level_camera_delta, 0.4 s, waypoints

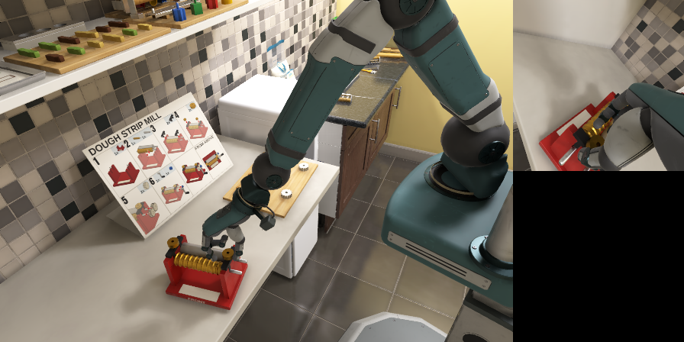R -118 597 502, -1 99 -12, -100 -1 4, 20, tips 15 22 124, 15 71 125, 6 43 74. Base. Camera 1585, -5 59 81, 100 8 0

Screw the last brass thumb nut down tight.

R501500497539444508499t500500500i500500500m500500500 B500500500
